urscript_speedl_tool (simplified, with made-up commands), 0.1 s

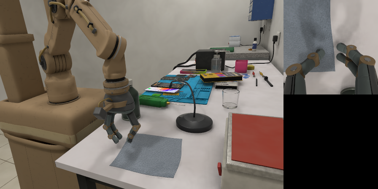R -67 256 427, 1 100 0, -94 1 34, 18, tips 0 -17 122, 10 16 124, -10 16 123. Camera 286, -2 32 95, 100 8 0

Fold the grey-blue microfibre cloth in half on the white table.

speedl(in_tool([0.002, -0.005, 0.020, 0.00, 0.00, 0.00]), a=5)
rq_move(212)
set_thumb([0.000, 0.000, 0.000])
set_index([0.000, 0.000, 0.000])
set_middle([0.000, 0.000, 0.000])
